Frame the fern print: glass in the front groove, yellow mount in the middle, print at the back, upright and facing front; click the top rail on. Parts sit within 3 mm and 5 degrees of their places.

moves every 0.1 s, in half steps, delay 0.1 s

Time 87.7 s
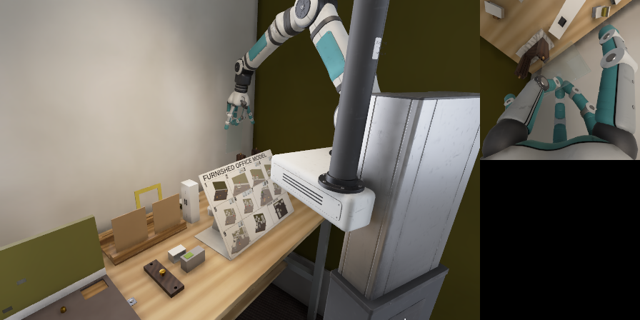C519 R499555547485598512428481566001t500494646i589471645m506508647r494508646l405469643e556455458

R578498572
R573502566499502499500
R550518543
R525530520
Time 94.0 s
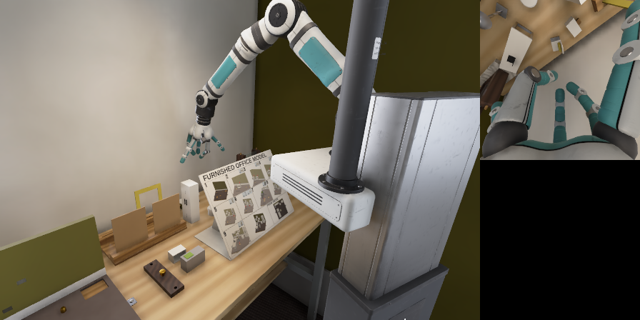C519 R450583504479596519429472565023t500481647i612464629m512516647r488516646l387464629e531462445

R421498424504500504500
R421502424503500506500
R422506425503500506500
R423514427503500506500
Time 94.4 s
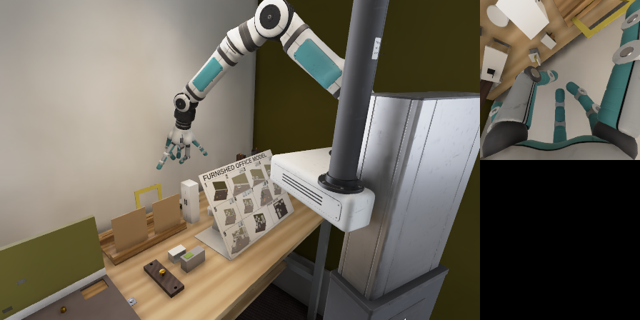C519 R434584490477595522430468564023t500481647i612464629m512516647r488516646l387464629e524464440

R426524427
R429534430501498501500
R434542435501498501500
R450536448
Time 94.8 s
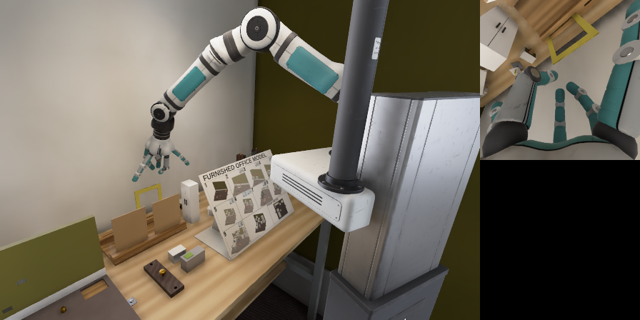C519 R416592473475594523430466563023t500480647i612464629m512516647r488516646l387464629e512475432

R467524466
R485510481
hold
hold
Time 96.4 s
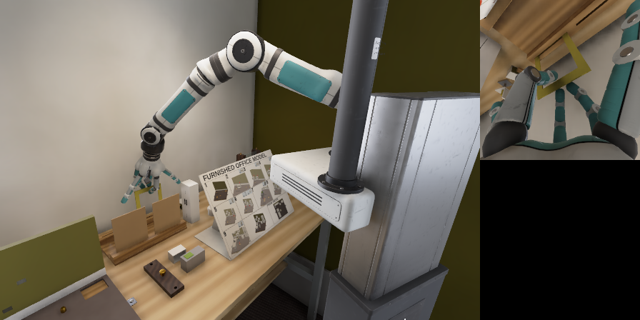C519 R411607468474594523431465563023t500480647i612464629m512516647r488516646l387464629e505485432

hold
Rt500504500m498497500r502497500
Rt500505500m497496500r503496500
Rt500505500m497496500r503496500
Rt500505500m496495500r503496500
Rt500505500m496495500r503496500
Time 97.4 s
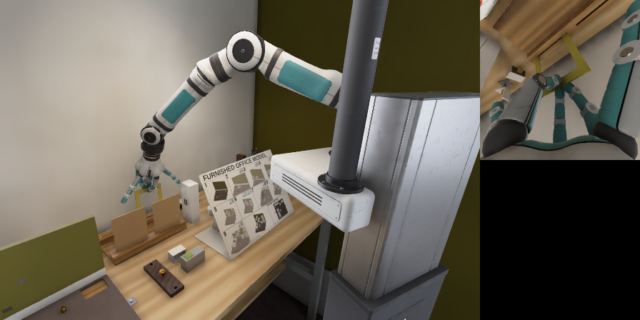C519 R411607468474594523431465563005t500490647i612464629m506508648r493509648l387464629e505485432

Rt500505497m495494495r504496497l501500501
Rt500511493i496501504m492490490r507492492l503501503
Rt500517490i494502505m489487488r510488488l505501504
R501488499t500516490i494502505m489486488r510488489l506502505
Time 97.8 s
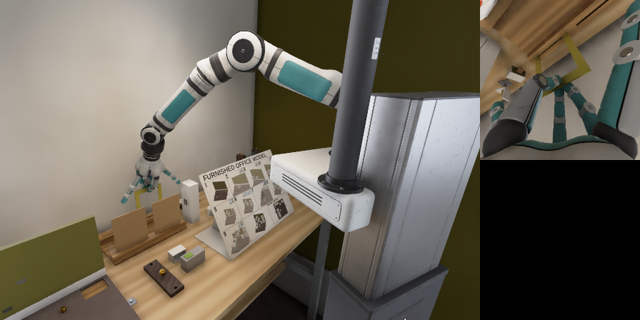C519 R411607468474594523431465563001t500492646i611464631m506507648r493507648l389464630e505485432

R501472499i494502505l506502505
R503454500t500514491i494502505l506502505
R503444500i494502504l506502504
R503428500499500499500i494502504r511487489l506502504
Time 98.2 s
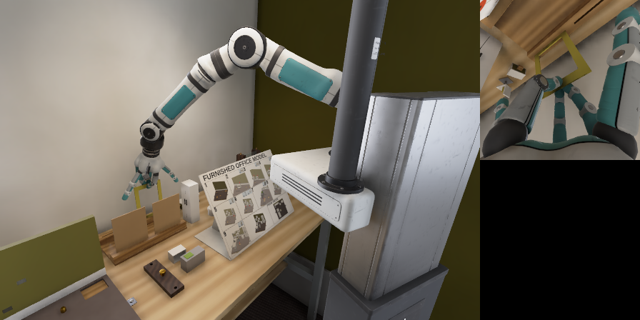C519 R411602468474594523431465563001t500493646i605466636m505507648r494507647l395466636e507482431

R503408500496500496500i494502504l506502504
R501394499496500496500i493502504m490486490r510488491l507502504
R501390499496500496500i493502504l507502504
R504390501494500494500l506502504
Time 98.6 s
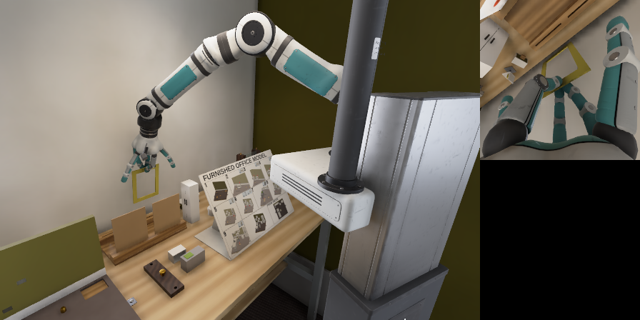C519 R411583468476595521430468564000t500493646i597469641m505506647r494507647l403468640e512474430

R508392506496500493500i496501502r510488490l505502503
R522402520497500494500
R543420539496500496500
R564446558496500496500i498501501l502500501
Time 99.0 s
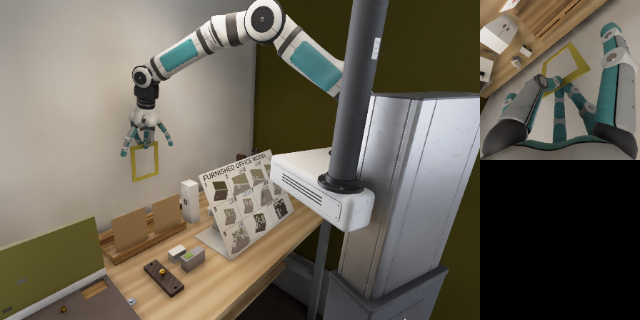C519 R414559471480596518429473565000t500493646i591470644m506506647r494507647l409471644e520465431

R575474569497500497500
R580492573
R581498572499500499500
R581496572
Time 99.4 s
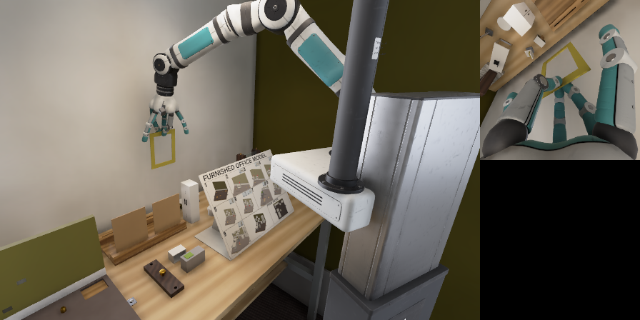C519 R428554485482597516428476565000t500493646i590471645m506506647r494507647l411471645e527460435

R581496572500500497500
R581498572499502496500
R580498573
R581498575499500499500
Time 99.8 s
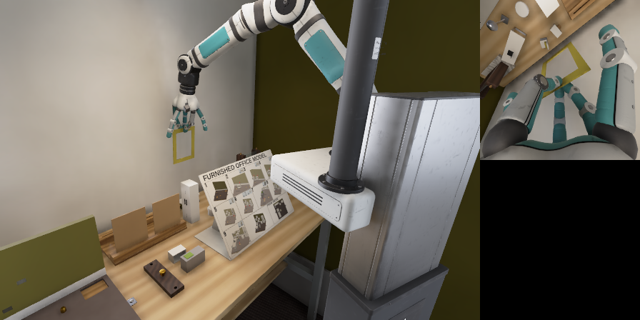C519 R445554501483598515428478566000t500493646i590471645m506506647r494507647l411471645e535456440

R582498573499500499500
R581498572
R581496572499500499500
R580496573r511489490
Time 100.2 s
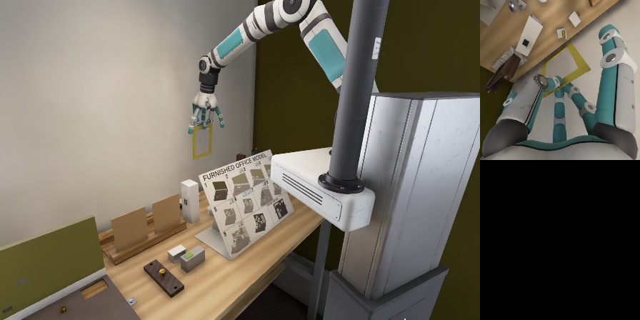C519 R462554517484598514428479566000t500493646i590471645m506506647r494507647l411471645e542454445

R580498573500500497500
R581498572500500497500
R581498572499500499500
R581498572499500499500
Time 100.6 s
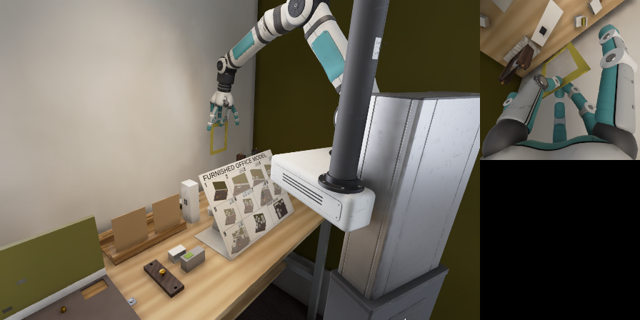C519 R481554535486598512427481566000t500493646i590471645m506506648r494507647l411471645e549455453

R580498573500500497500
R580498573500500497500
R580498573499500499500
R581500572499500499500
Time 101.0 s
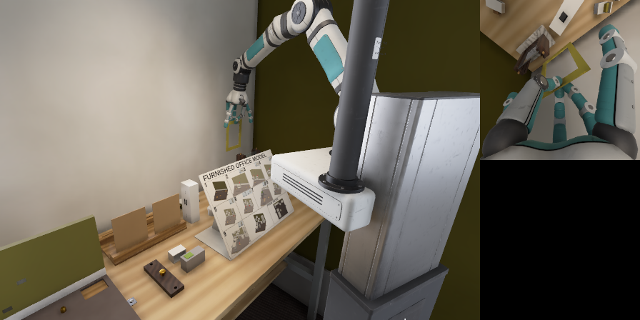C519 R496554550487598511427483566000t500493646i590471645m506506648r494507647l411471645e553457459

R580500570500500497500
R564510555
R539526532
R517526512
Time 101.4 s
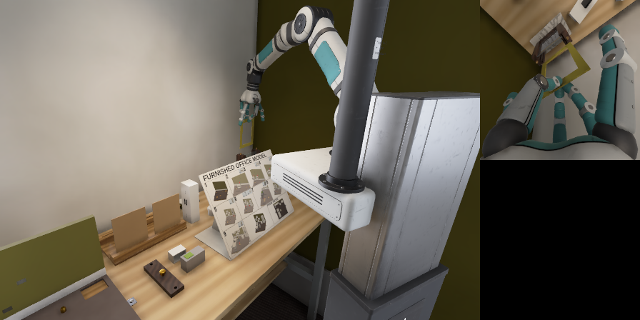C519 R512555564488599510426484566000t500493646i590471645m506506648r494507647l411471645e557463468

R504512501
hold
hold
hold
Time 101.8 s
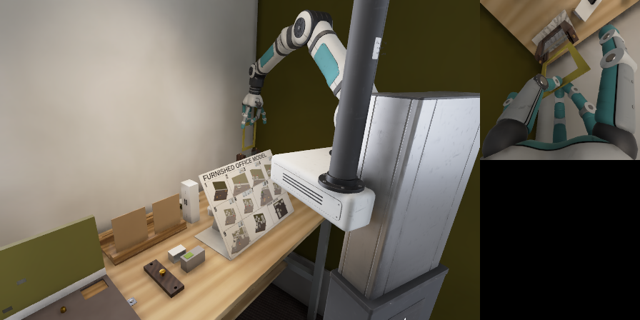C519 R514559566488599511427484566000t500493646i590471645m506506648r494507647l411471645e557464470

R503500500497502500500
R503504500496504499500
R503508500493504498500
R503508500493504498500
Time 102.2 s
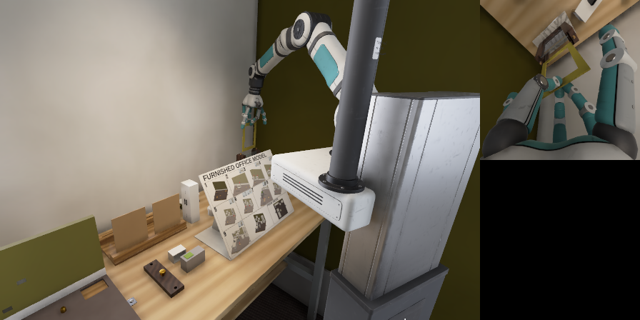C519 R514560566489599508428487568000t500493646i590471645m506506648r494507647l411471645e557466471

R503508500
R501508499
R503506497
R503506497t500515490m489487489r511490491
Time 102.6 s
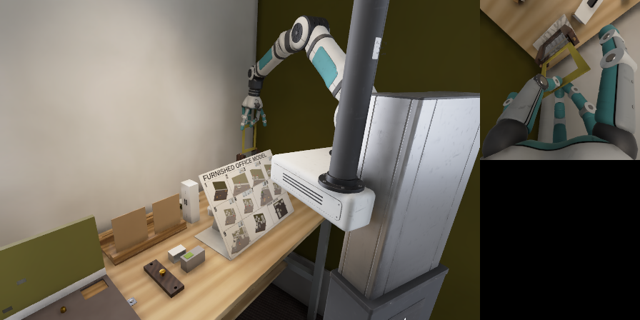C519 R514562566490599506428488569000t500493646i590471645m506506648r494507647l411471645e556467473

R503508500
R503508500
R503508500
R503508497
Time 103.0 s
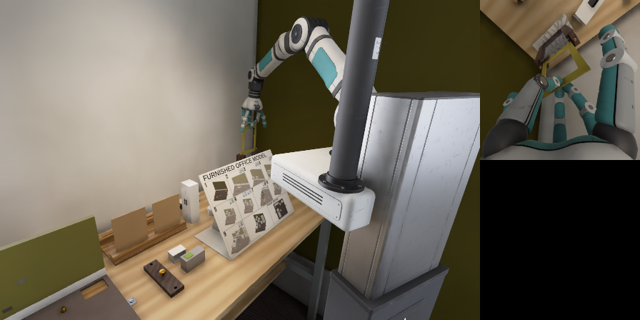C519 R514564567490599506428488569000t500493646i590471645m506506647r494507647l411471645e556468473

R503506497
hold
hold
hold
R501514499
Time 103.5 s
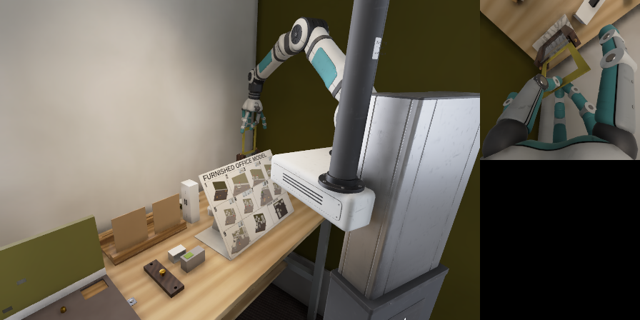C519 R514565566490599506428488569000t500493646i590471645m506506647r494507647l411471645e556468473

R501534499
R501558499499500499500
R501572499
R503582497
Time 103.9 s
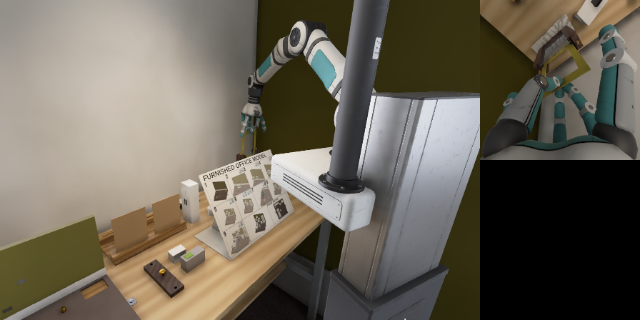C519 R514573566490599506428489569000t500493646i590471645m506506647r494507647l411471645e555471475

R503578497
R503566497
R501550499
R503536500
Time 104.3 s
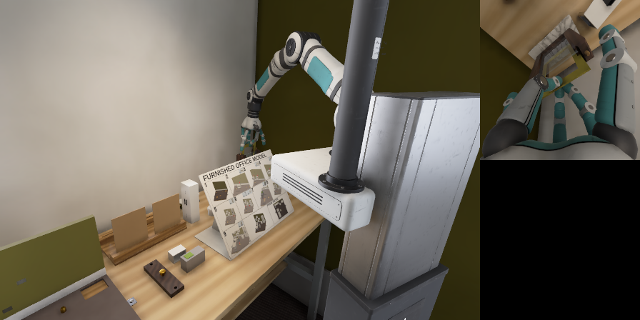C519 R514591566491599505428489569000t500493646i590471645m506506647r494507647l411471645e553479480

R503524500
R503512497
hold
hold
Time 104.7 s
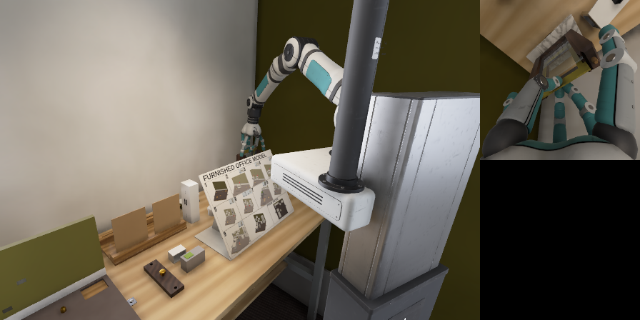C519 R514596566491599506428489569000t500493646i590471645m506506647r494507647l411471645e553481481

hold
R503496500t500512493m491490493r508492494
R503494500t500504498m497497498r503497498
R501494499t500499500m501500500r500500499
R501490499r500500499
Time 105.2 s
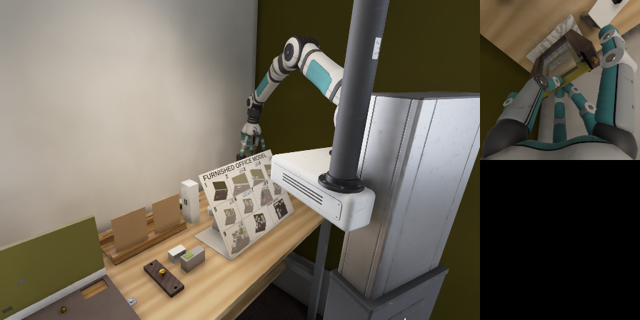C519 R514595566490599506428489569002t500492647i590471645m506507648r494508647l411471645e553481481

R503472497t500500499m500500499r500500499
R499454493500496500500t500500499m500501499r500501499
R481446469500478497500t500498499m501502499r499502499
R461448443500458494500t500493500i508497496m504506500r497505500l492498496
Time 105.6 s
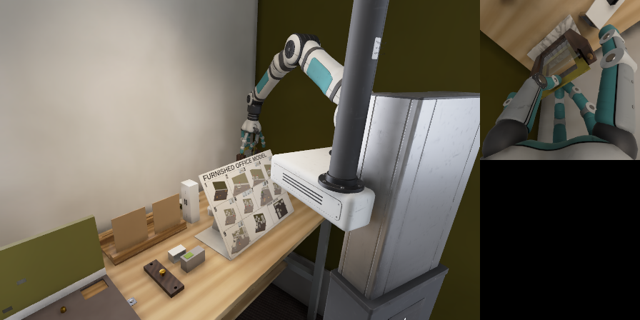C519 R513590566490599506428489568005t500491646i590471645m507508648r493509647l411471645e553478480

R449468424499446493500t500490500i513496492m505508499r496507500l487496492
R442488414497438491500t500492501i513496492m504506500l487496492
R439498411497434491500i513496491l487496491
R439498411497434491500i511496491l490497492
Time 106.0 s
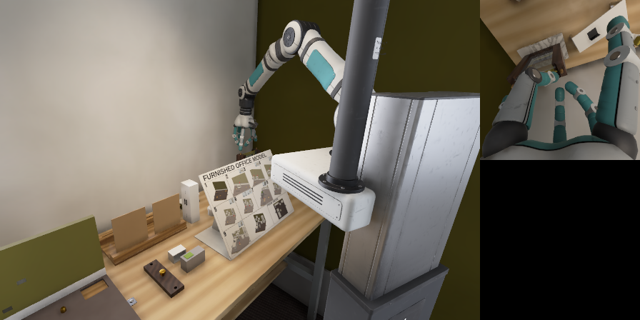C519 R501583548495600502405495530021t500481646i602467638m511515647r489515646l399467638e547469469

R439498411497436491500i508497493l491497493
R439498411497436491500l494498495
R440498413499436493500i503499497
R442498411502436493500
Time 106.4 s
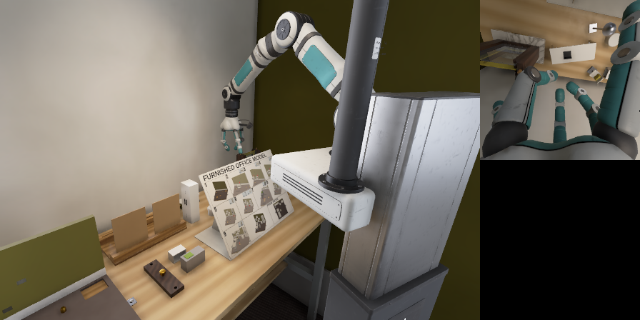C519 R487583529502600499402502481023t500480647i611464630m512515647r488516647l388463630e539466461

R441498410504436493500l498500498
R441498410506436494500
R441498410504436496500l497499497
R439496411506434497500
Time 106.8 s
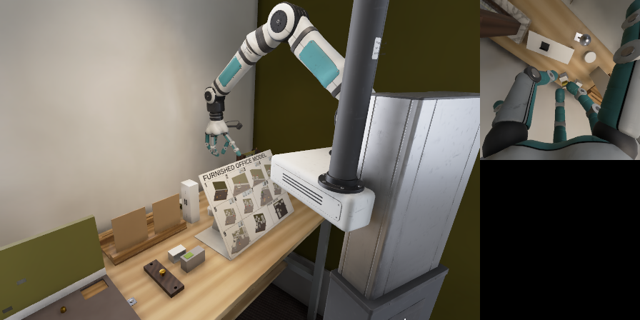C519 R475583512506600504419507442023t500480647i613463629m512515647r488516647l389464631e534463453

R442498411507434496500
R443498410506436494500
R441498410506436497500
R441498410506436497500
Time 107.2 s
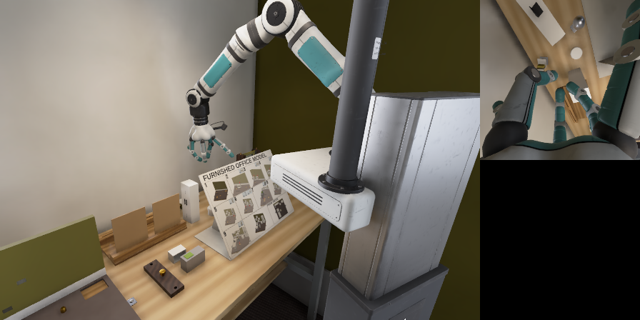C519 R460583491505599513463514408023t500480647i613463629m512515647r488516647l388464630e528461440

R442498411507436499500
R442498411508436503500
R442498411507436504500
R443498410507436504500
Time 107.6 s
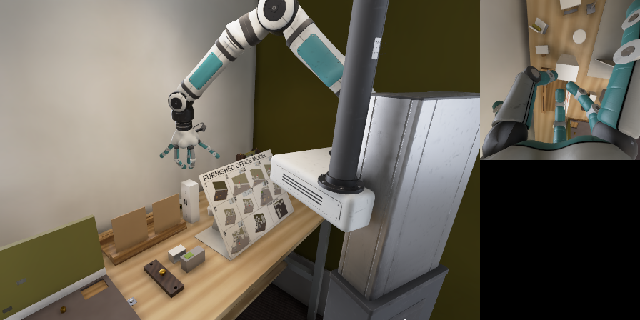C519 R448583474499598519505519402023t500480647i613463629m512515647r488516647l388464630e525461432

R445498411507436504500
R443498413507438504500
R443504413506444503500
R442512411506452503500
